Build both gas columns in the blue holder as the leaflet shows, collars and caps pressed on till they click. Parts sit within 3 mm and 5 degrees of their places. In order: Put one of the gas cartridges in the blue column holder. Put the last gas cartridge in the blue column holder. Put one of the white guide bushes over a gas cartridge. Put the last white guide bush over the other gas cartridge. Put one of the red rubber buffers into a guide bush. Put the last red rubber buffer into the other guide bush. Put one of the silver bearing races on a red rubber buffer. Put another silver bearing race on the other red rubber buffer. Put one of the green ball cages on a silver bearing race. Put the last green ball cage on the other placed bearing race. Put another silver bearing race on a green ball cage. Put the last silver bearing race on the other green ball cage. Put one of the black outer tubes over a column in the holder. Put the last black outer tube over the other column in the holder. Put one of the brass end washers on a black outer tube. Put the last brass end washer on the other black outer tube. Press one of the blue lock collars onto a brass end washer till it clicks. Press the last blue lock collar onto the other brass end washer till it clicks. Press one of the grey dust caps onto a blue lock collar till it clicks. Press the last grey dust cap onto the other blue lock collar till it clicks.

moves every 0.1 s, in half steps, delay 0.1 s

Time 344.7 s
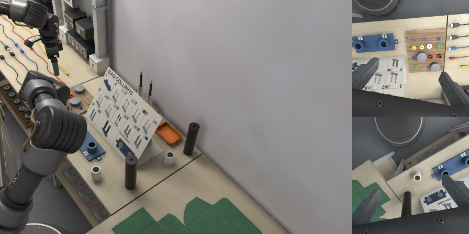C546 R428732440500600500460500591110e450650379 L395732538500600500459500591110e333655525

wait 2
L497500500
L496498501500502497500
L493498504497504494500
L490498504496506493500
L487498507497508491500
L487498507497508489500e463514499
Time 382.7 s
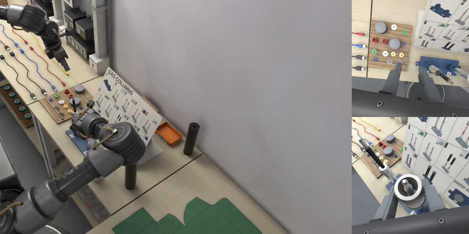C546 R440763493492564576599500510043e486687403 L406736544521597515559500419032e330668536

R499518499
R499522499
R500526500
R500540500499500501500
R500556500
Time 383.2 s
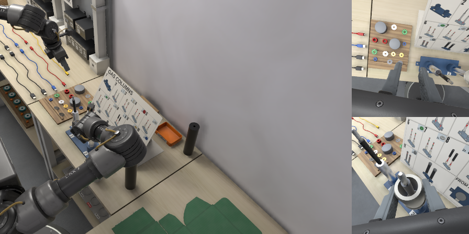C546 R440769493492564576599500510043e487691404 L406736544521597515559500419032e330668536

R501568499e510554516
R501576499e511562514
R499576499
R499572499
R499558499
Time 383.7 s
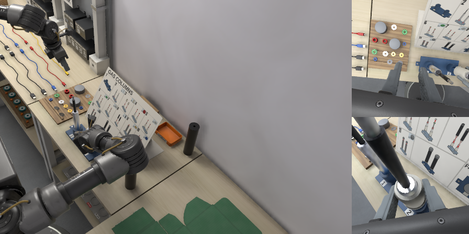C546 R440787493492565576599500510043e490706408 L406736544521597515559500419032e330668536

R500540500
R501520499
hold
hold
hold
R500502500500500500521 L501504496504508496500
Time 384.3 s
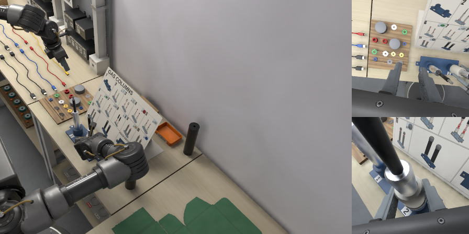C546 R440794493492564576599500510043e492716408 L406736544521597515559500419032e330668536

R500500497 L500510492506514492500
R502486482 L497516489509522486500
R503466463 L497520486510528482500
R502444451497504500500 L496522482510530479500e447558526
R499428448496506501500e488406484 L497520480509530478500
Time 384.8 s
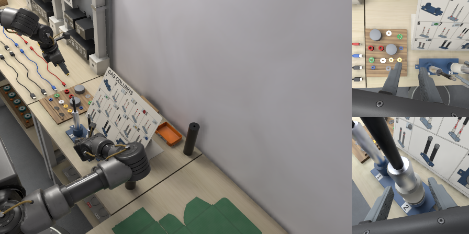C546 R440792489492564576599500510064e493713406 L406739542532593517546500411032e323673538

R492410455492512500500e460366497 L497522480509530478500
R486398463489518500500e429342505 L496524479506532477503e449578522
R484390469487522501500e407334499 L496524479506532477500e447588520
R484390469486522500500e401342479 L496522479505530476528
R489392463486522500500e406358457 L498522475502530476500
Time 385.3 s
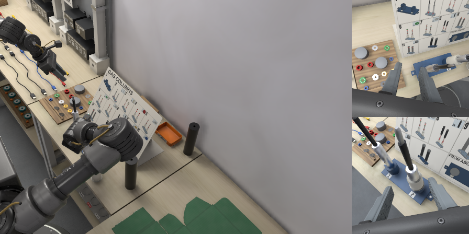C546 R438768478500569572600502498064e481679403 L405745536554583511519500402034e309692545

R498392452486524500500 L499522470502532476519
R512400441484526501500 L498524469502532476500
R525412431484528504500 L496526467499532476500
R542430420483528505500e482444392 L496528465496530476500
R558450410483526505500e499464390 L498530460496530476500
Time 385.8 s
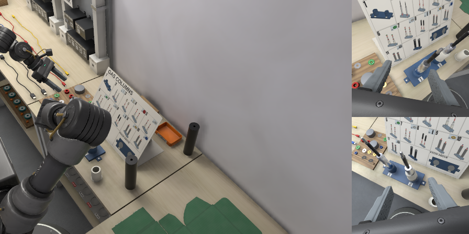C546 R439742464514578561597501477064e463650386 L404751529571570494491500400068e295713544

R569470405486526505500e517484394 L496532453495532477500
R575486405487524507500e528500400 L497536448495532477500
R579498406487522507500e534512403 L498542443492530477500
R582502407487522507500e533518402 L501548438490530479500
R581502405487522507500 L505550436490526481500
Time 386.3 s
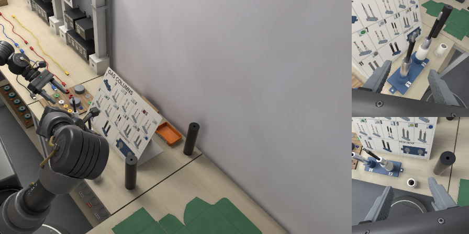C546 R456735441521585548590503456064e467647358 L403760517579553470464500407068e285727540

R579502406489522505500 L511552437493522484500
R579502406489522505500e538546413 L517554439495518489500e538488525
R581502408486522505500e538552416 L522554442494514491500
R585502409487522507500e538560424 L531560440494512494500
R589502417487522507500e531556434 L535560441496508496500e580516539
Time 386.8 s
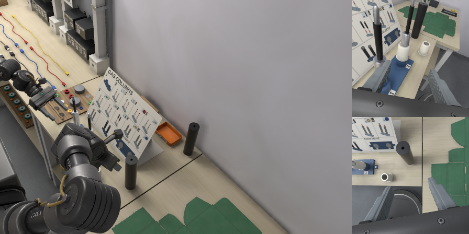C546 R476735416524591535580502440064e476657334 L406773502578541453448501415068e291727543

R596504427487522507500e522544451 L536554451497504497500
R601502435487522507500e515532466 L536554451497504497500
R603500451490522507500e509516486 L536550451
R604502461490522507500e507508502 L538550447
R590502475491518506500 L539544445
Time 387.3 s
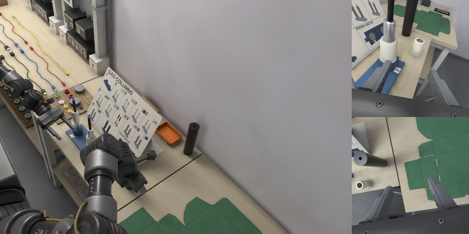C546 R500735398522595522567501425064e481668321 L415788488577537448444500417068e313732552

R567500485493514504500 L540538444
R537500492 L542532443
L542526443
L546516441
L550508446
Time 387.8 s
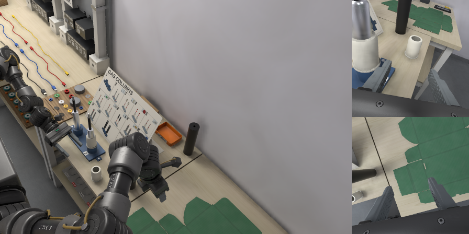C546 R514736394521597515559500419064e483669324 L426797473577537448444500417068e336745553

L553496451
R501500501 L554486458e582506487
L553476465e579488490
L551470470
L547466474
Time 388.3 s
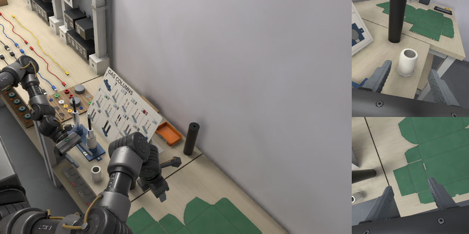C546 R514736394521597515559500419064e483668324 L440796461577537448444500417068e357749550

L541468479
L523480489
L509490497
hold
hold
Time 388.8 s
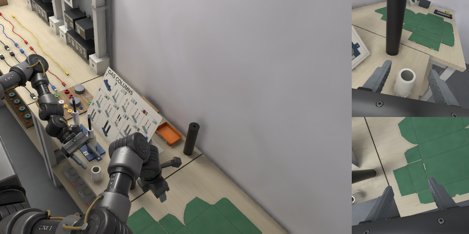C546 R515736394521597515559500419064e483668324 L448790456577537448444500417068e368744548

L506520494
L513540490
L520558486
L521562488e520548478
L519558488e520542478
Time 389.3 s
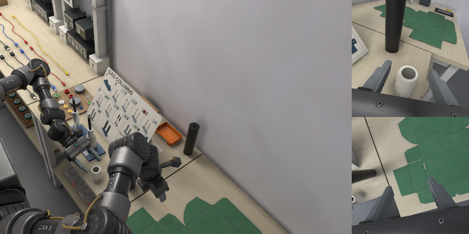C546 R514736394521597515559500419064e483668324 L450797454577537448444500417068e370751546

L514544489
L507526493
hold
hold
L500498500500500500465
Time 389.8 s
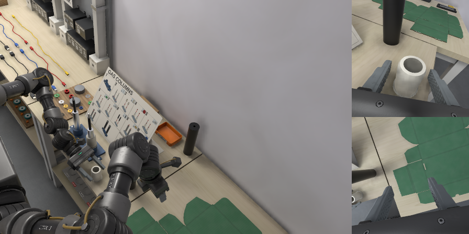C546 R514736394521597515559500419064e483668324 L453806452577537448444500417068e373758542

hold
hold
L500500500
hold
hold
hold
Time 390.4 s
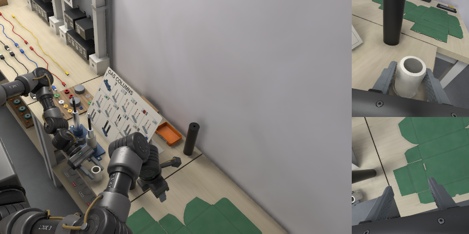C546 R514736394521597515559500419064e483668324 L453806452577537448444500417043e373758542

hold
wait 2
L500474500
L499446501
L497414506
L493398513e504406524
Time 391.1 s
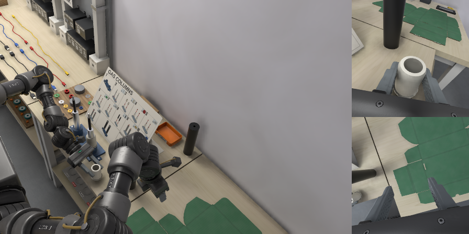C546 R514736394521597515559500419064e483668324 L453801452577537448444500417042e373754543

L493386515
L491382514
L491384514
L490384515e483368508
L490384518
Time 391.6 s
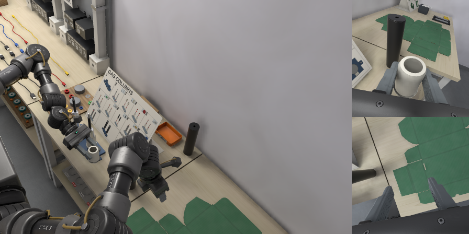C546 R514736394521597515559500419064e483669324 L452772456577537448444500417042e372728549

L487384524
L478394538
L471402553
L461422572e381448507
L452440586
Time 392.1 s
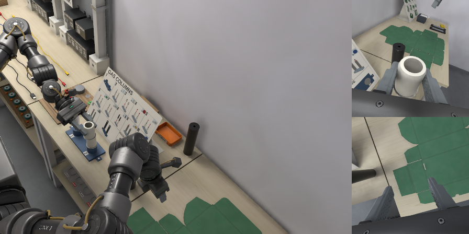C546 R515736394521597515559500419064e483668324 L447744464577537448444500417042e357699550

L448464595
L445484601
L445500604
L445510604e390546490
L446514600
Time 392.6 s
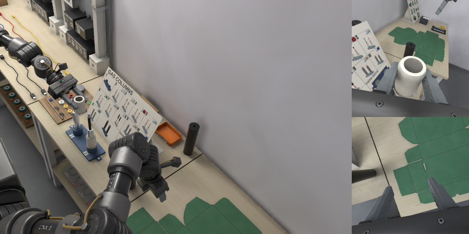C546 R514736394521597515559500419064e483668324 L433735489577537448444500417042e323703552

L448514595
L456512579
L468514559
L485532534
L496558513
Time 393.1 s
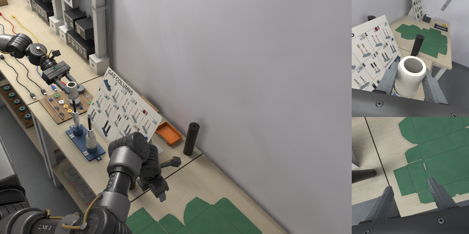C546 R514736394521597515559500419064e483668324 L421738511577537448444500417042e303714548

L501580501
L500590500
L500586500
L500566500
L500538500
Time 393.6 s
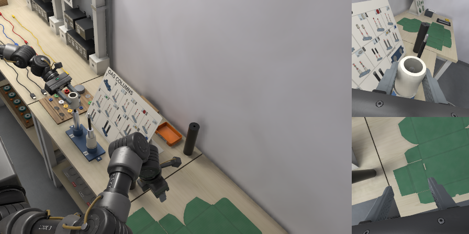C546 R514736394521597515559500419064e483668324 L421758513577537447444500417042e304719549

hold
hold
hold
L499508499
L499516499
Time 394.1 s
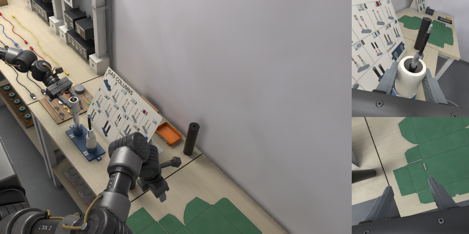C546 R514736394521597515559500419064e483668324 L421762513577537448444500417042e305720549

L500522500
L500526500
L500538500
L500554500
L499568501
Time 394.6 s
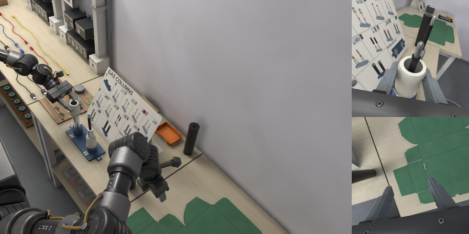C546 R514736394521597515559500419064e483668324 L421769513577537448444500417042e306722550

L499576501
L500578500
L499574499e521534505
L500558500e514532503
L499542501e510524502
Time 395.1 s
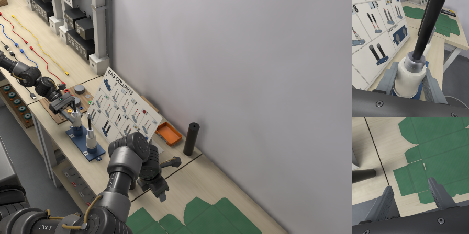C546 R514736394521597515559500419064e483668324 L421788513577537447443500418042e312729552

L499522501e503514500
Le500502500
L499502499
hold
L499502499500500500522
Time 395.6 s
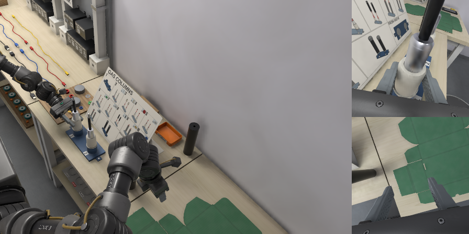C546 R514736394521597515559500419064e483668324 L421793513577537448444500417042e313732552

L500502500
hold
hold
L497498500
L483490511
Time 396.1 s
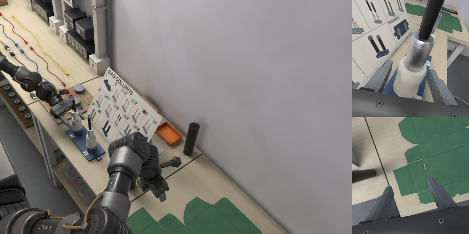C546 R514736394521597515559500419064e483668324 L421794513577537448444500417064e313732552

L466482522501500501500
L451476536
L443474547503500506500
L441476563508500514500
L442478578515500521497
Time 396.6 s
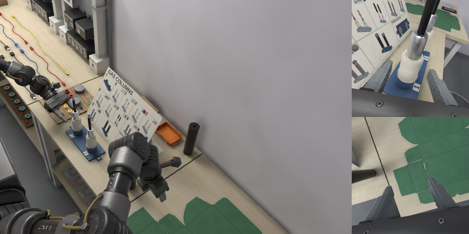C546 R514736394521597515559500419064e483668324 L412789520576539448444500417064e302729548

L448486590518500527500
L455496597518500530500
R500500500 L467514601519502531493
L480530603521502530486
L490542605519500529500e567474527
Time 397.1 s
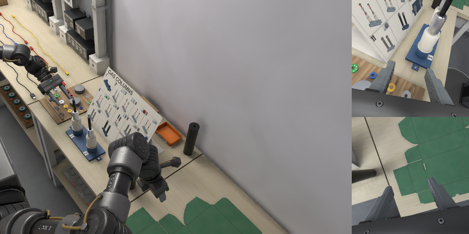C546 R514736394521597515559500419064e483668324 L399787543565562456444500417054e297725546

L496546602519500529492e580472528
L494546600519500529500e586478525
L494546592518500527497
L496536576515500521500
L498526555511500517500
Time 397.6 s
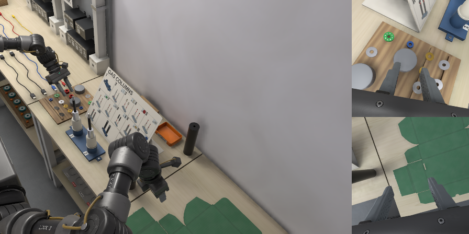C546 R514736394521597515559500419064e483669324 L397798569548582467444500417036e316720553

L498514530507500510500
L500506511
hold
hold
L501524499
